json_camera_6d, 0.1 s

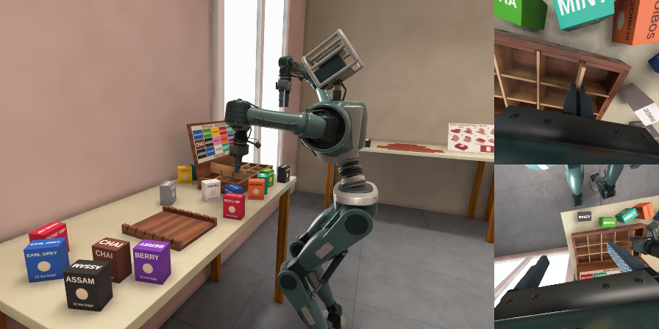R 192 -312 1428, -2 98 22, -36 20 -91, 110. L -45 27 1286, -10 96 26, -43 19 -88, 4. Base. Camera 405, 2 -98 -22
{"right": {"position": [0.192, -0.312, 1.428], "rotation": [0.934, 0.097, -0.345, -0.357, 0.197, -0.913], "gripper": 0.110}, "left": {"position": [-0.045, 0.027, 1.286], "rotation": [0.898, 0.199, -0.391, -0.427, 0.190, -0.884], "gripper": 0.004}, "base": [0.000, 0.000, 0.000]}

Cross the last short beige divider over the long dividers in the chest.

{"right": {"position": [0.191, -0.312, 1.428], "rotation": [0.934, 0.097, -0.344, -0.357, 0.197, -0.913], "gripper": 0.110}, "left": {"position": [-0.044, 0.033, 1.286], "rotation": [0.900, 0.187, -0.395, -0.427, 0.191, -0.884], "gripper": 0.000}, "base": [0.000, 0.000, 0.000]}
